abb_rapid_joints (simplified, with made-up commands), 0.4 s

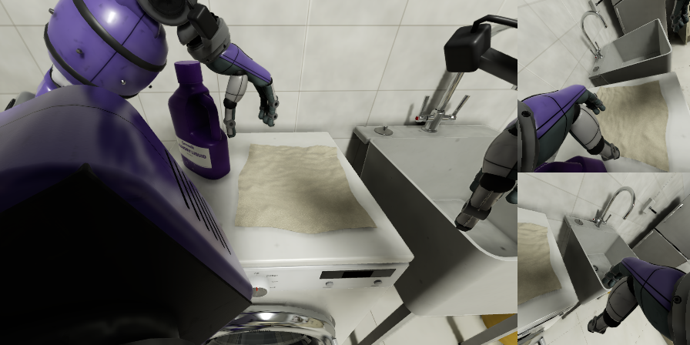R joints 143 10 -81 103 -106 94 -96, 477 97 1035, 0 0 -100, 99 15 0, 75, tips 15 1 124, 21 91 126, 4 92 125, -12 92 122. L joints -38 72 116 131 96 -94 30, 330 403 1050, 0 0 -100, -99 -12 0, 74, tips 15 -2 124, 21 -91 126, 4 -92 125, -12 -92 122. Torso joints 314. Camera 159 76 1209, 40 70 -60, 87 -50 0
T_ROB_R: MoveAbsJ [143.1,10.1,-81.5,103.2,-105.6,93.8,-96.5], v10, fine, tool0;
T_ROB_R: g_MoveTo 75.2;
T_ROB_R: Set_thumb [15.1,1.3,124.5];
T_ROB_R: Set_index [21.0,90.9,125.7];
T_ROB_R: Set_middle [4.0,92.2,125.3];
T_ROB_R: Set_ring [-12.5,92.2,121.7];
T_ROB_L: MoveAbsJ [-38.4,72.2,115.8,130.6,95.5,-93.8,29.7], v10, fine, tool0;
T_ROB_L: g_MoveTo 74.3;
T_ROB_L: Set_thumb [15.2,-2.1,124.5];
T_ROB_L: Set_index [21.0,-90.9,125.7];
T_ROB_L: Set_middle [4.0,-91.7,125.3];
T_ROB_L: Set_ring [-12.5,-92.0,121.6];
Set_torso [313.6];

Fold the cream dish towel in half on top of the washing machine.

T_ROB_R: MoveAbsJ [137.7,4.5,-84.5,98.5,-110.7,81.9,-107.7], v200, fine, tool0;
T_ROB_R: g_MoveTo 61.1;
T_ROB_R: Set_thumb [15.1,6.4,124.4];
T_ROB_R: Set_index [21.0,87.2,125.7];
T_ROB_R: Set_middle [4.0,85.0,125.3];
T_ROB_R: Set_ring [-12.5,83.9,121.7];
T_ROB_L: MoveAbsJ [-42.4,68.0,108.9,135.2,83.8,-88.1,41.0], v150, fine, tool0;
T_ROB_L: g_MoveTo 61.4;
T_ROB_L: Set_thumb [15.2,-9.4,124.4];
T_ROB_L: Set_index [21.0,-84.9,125.6];
T_ROB_L: Set_middle [4.0,-85.1,125.3];
T_ROB_L: Set_ring [-12.5,-83.4,121.6];
